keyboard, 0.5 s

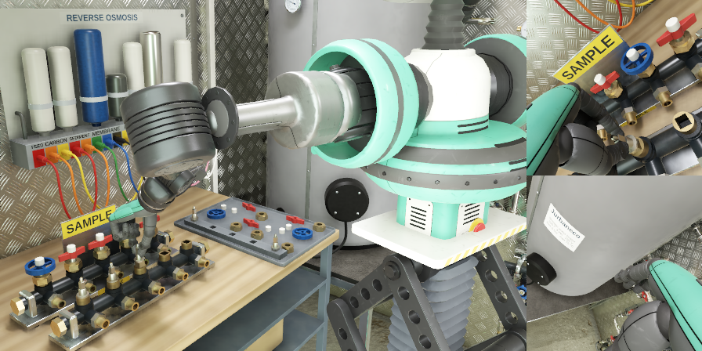R 450 111 1272, 0 100 -1, -13 1 99, 96, tips 15 -12 123, 21 106 124, 4 106 125, -13 107 122, -28 104 102. L -256 477 915, -7 100 -1, 85 5 -53, 0, tips 17 -38 124, 18 -55 125, 7 -45 63, -10 -43 56, -22 -42 51. Base. Camera 597, 0 32 95, 100 -1 0

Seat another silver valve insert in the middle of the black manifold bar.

L> f9 s2 thumb -3 0 0
